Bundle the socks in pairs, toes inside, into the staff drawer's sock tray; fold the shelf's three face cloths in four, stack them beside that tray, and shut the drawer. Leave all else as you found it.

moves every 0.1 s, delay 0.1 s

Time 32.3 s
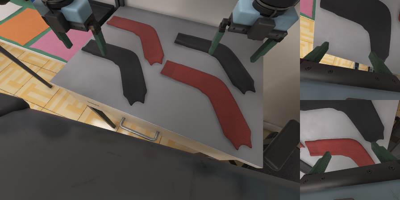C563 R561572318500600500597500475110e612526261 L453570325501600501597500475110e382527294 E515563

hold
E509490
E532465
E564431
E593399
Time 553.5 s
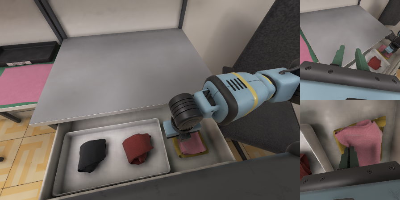C555 R530626288512599503597488520003e598557299 L419548294549550572583500444030e360536186 E490555

R496494499
R495495499
R495496498
R494497498
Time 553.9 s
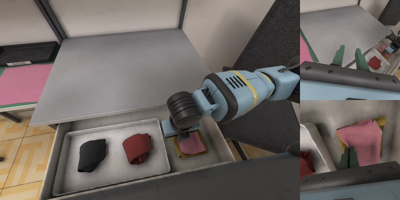C555 R528624287512599503597488520003e597556300 L419548294549550572583500444030e360536186 E490555

R494498498500501499500e490497504
R494499498500501498500
R493500498
R492500498500500499500
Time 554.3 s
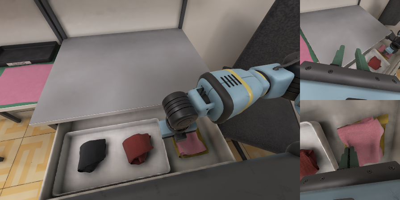C555 R526623286514599503597486519003e593555301 L419548294549550572583500444030e360536186 E490555

R492499498500500498500
R493499498
R493500498500500499500
R494500498
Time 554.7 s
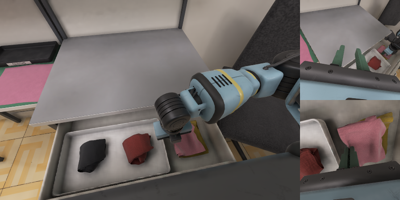C555 R523623286516599503597484519003e588556303 L419548294549550572583500444030e361536186 E490555

R496500499500500499500
hold
hold
R500500500
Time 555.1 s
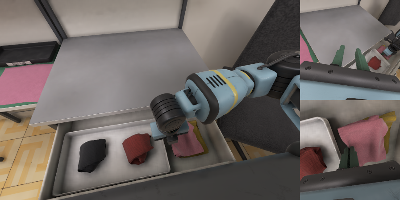C555 R521623285517598503597483519003e585556303 L419548294549550572583500444030e360536186 E490555

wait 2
R499501500
R498501500501499500500
hold
R499501500500500500510
R499501500500500500507
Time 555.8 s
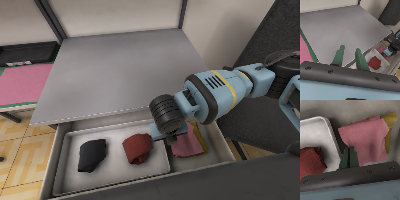C555 R520623285517598504596482520003e585556304 L419548294549550572583500444030e360536186 E490555

hold
hold
hold
hold
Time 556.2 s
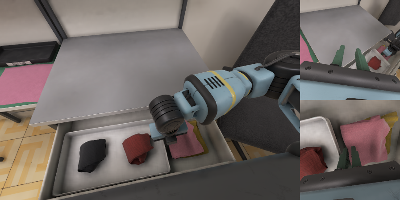C555 R520624285517598504596482520009e584556304 L419548294549550572583500444030e360536186 E490555

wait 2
R502499500500500500506
R504499500500500500517
R505499500
R505498501499501500506
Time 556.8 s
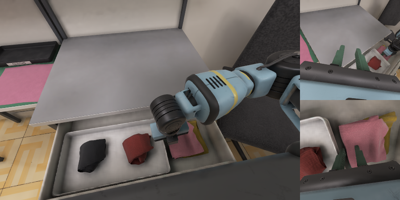C555 R521623285517598504596483520026e585556303 L419548294549550572583500444030e360536186 E490555

R505498501
R504499501
hold
hold
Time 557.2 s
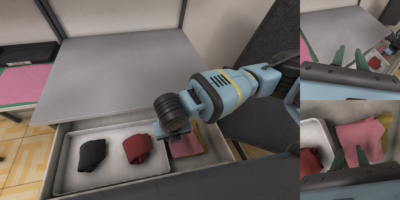C555 R523623285517598503597483519032e588556303 L419548294549550572583500444030e360536186 E490555

hold
R499499500500500504497
R497499499499500507500
R497499499499500508500
R497499499499499508500
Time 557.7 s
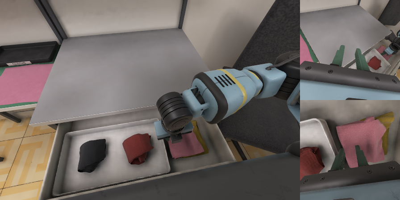C555 R522622285512599502597488519029e590556302 L419548294549550572583500444030e360536186 E490555

R497499500
R499500501500500502500
hold
hold
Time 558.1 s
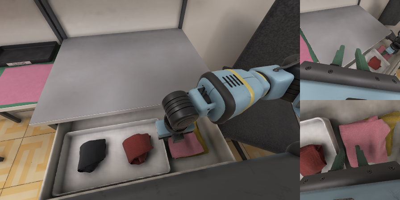C555 R521622285505600501598495520029e594556301 L419548294549550572583500444030e360536186 E490555

hold
R500502499
R500505499
R500507500
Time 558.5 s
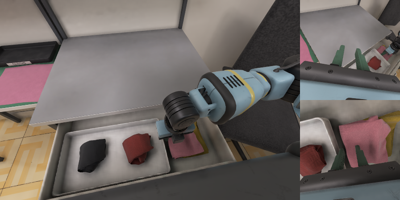C555 R521623285504600501598496520029e594557301 L419548294549550572583500444030e360536186 E490555

R500506500
R500506500e499500500
R500506500
R500506500499500500500
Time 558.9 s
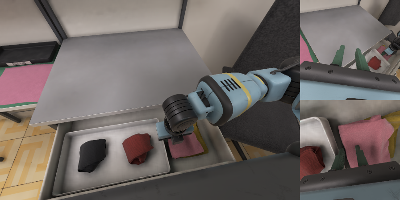C555 R521626285504600501598495520029e594558301 L419548294549550572583500444030e360536186 E490555

R500506499
R500505500
R500505500
hold
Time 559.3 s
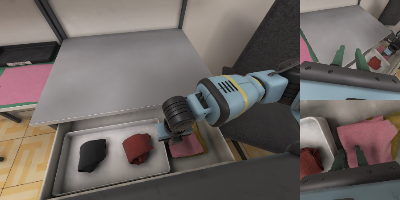C555 R521628285504600500598496520029e594559300 L419548294549550572583500444030e360536186 E490555

R500499500
hold
hold
hold
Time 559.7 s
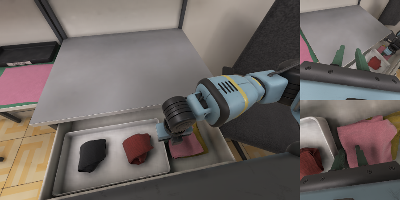C555 R521628285504600500598496520029e594559300 L419548294549550572583500444030e360536186 E490555

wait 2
R500501500501500499497
R500501501501500497500
R501501501501500495497
R502501501501501494490
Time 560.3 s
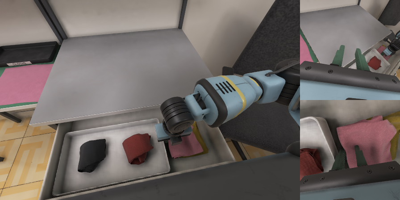C555 R521628285507600501598493520024e593559301 L419548294549550572583500444030e360536186 E490555

R503500500501501493500
R503500500502500493492
R503500500501500495500
R504500501500500497495
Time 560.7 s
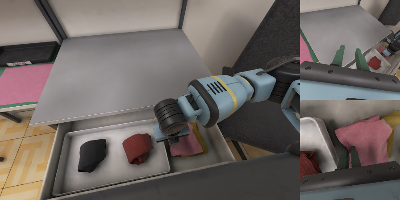C555 R523628285517599504597483519008e588559302 L419548294549550572583500444030e360536186 E490555

R504499501
R503499501
hold
hold
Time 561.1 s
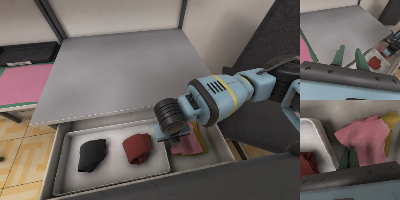C555 R524628286518598503596481519004e588559302 L419548294549550572583500444030e360536186 E490555

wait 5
R500498500
R500496500
R501494500
R501492500
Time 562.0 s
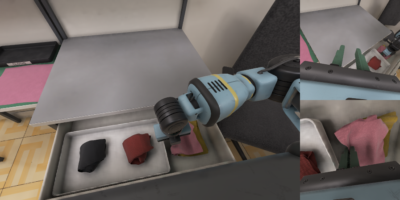C555 R524627286518598503596481519004e588558302 L419548294549550572583500444030e360536186 E490555

R501491500
R501490500
R502490500
R502490500
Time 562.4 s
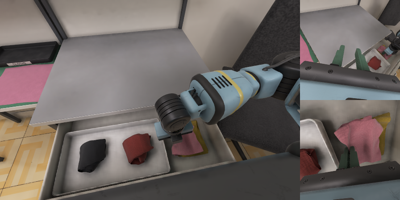C555 R524623286518598503596481519004e589556303 L419548294549550572583500444030e360536186 E490555

R502491500500500501500
R503491501
R504491501500500501500
R505491501500500501500
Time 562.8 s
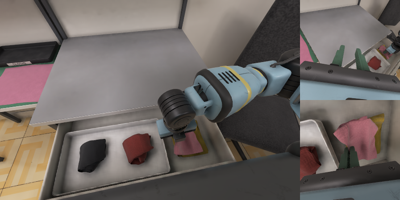C555 R526619286517598504597482519004e591554302 L419548294549550572583500444030e360536186 E490555

R506491501500500502500
R506491501e510491498
R506492501499500501500
R505493501499500501500
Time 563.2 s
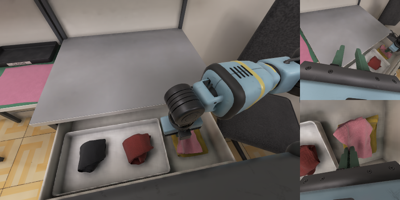C555 R528615286515599504597485519004e595551301 L419548294549550572583500444030e360536186 E490555

R505495501
R504496501
hold
hold
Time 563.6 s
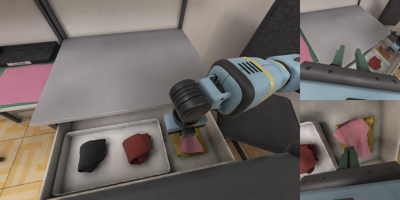C555 R530613287514599503597486519004e598550300 L419548294549550572583500444030e360536186 E490555

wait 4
R501498500500500501500
R502496500
R504494500
R505493501
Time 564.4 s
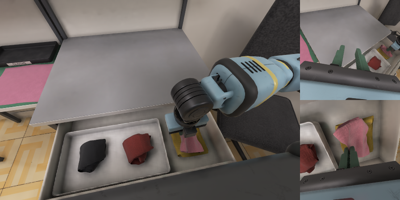C555 R530612287513599503597486519004e599549300 L419548294549550572583500444030e360536186 E490555

R505491501500500501500
R506490501
R506490501
R507491501
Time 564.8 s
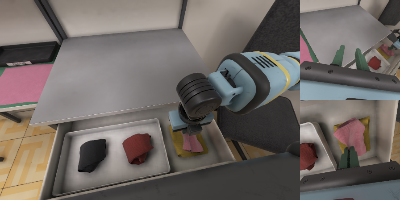C555 R533608287512599503597487520004e602547299 L419548294549550572583500444030e360536186 E490555

R507491501500500501500
R507491501
R507491501499500501500
R507492501
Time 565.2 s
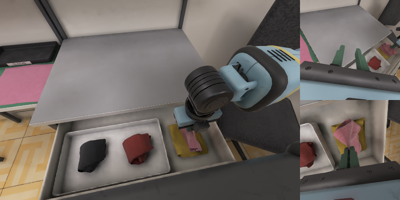C555 R536604288511599503597488519004e606545297 L419548294549550572583500444030e360536186 E490555

R507492501
R507491502500500501500
R507491502
R508492501
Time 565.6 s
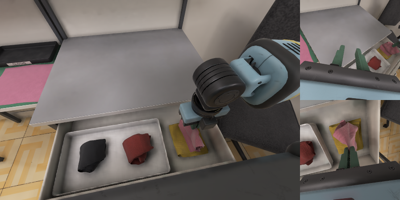C555 R539601288510599502597490520004e610543295 L419548294549550572583500444030e361536186 E490555

R508493501500500501500
R508493502
R509493502
R509492501
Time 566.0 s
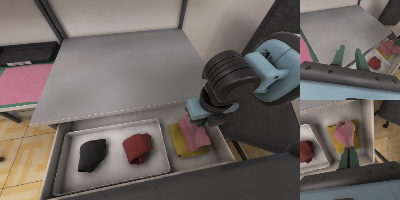C555 R542597289509600502598491520004e615541292 L419548294549550572583500444030e360536186 E490555

R509493501500500501500
R508493501e510493492
R509493502
R509493502500500501500
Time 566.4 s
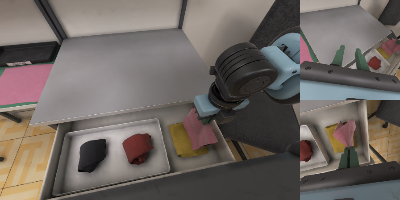C555 R546594290508600502598492520004e619539288 L419548294549550572583500444030e360536186 E490555

R509494501
R508495501
R506496502
R505497502
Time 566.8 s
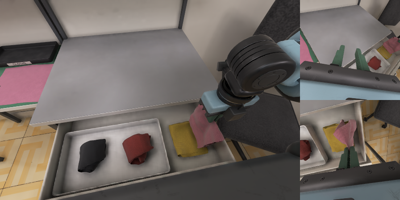C555 R550592290507600502598493520004e623538285 L419548294549550572583500444030e360536186 E490555

hold
hold
hold
hold
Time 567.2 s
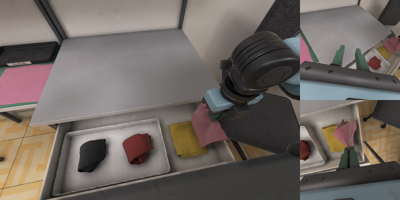C555 R551591291507600502598493520004e624538284 L419548294549550572583500444030e360536186 E490555

hold
hold
hold
hold
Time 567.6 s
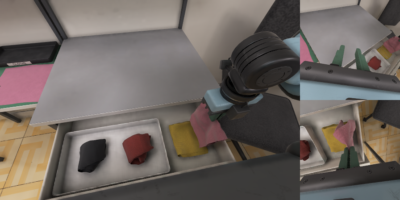C555 R551591291507600502598493520004e624538284 L419548294549550572583500444030e360536186 E490555

hold
hold
hold
hold
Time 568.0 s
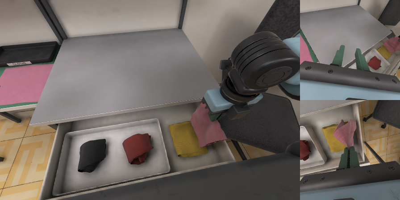C555 R551591291507600502598493520004e624538284 L419548294549550572583500444030e360536186 E490555

hold
hold
hold
R503500500499500500500
R506500500499500498500
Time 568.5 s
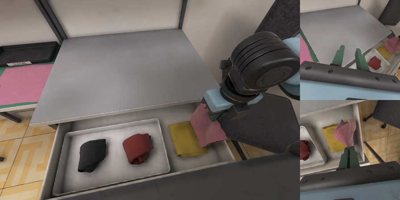C555 R551591291507600502598493520004e624538284 L419548294549550572583500444030e360536186 E490555

R509500501499501496500
R510500501499501495500
R511500501499500495500
R511500501499500494500
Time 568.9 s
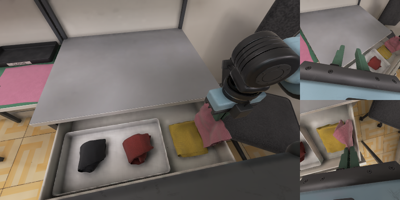C555 R555591291512599500597488520004e625538283 L419548294549550572583500444030e360536186 E490555

R511501501498501494500
R508501500498501494500
R506502500499500494500
R504502500499500494500
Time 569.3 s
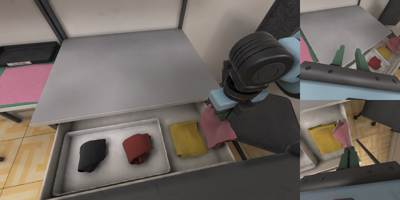C555 R559591291521598498596480519004e625538283 L419548294549550572583500444030e360536186 E490555

R502505500500500495500
R500507500500500496500
R500509500501500497500
R500510500501500497500
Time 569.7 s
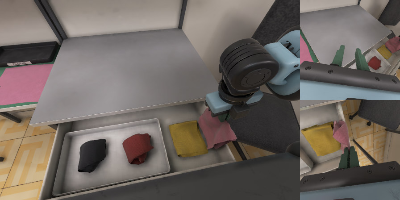C555 R560594291528596498594473519004e622539286 L419548294549550572583500444030e360536186 E490555

R500509500
R499506500500500497500e495499505
R497503499e493495506
R495502500501500498500e491494507
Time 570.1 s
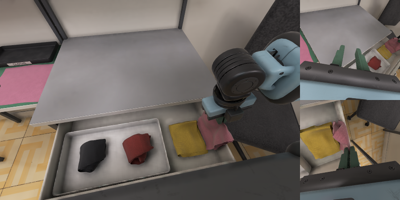C555 R559597291532595498593469519004e620540288 L419548294549550572583500444030e360536186 E490555

R494501499501500498500e489494508
R493500499500499497500e488492509
R492500498500500497500e485492510
R490500498501500498500e484492510
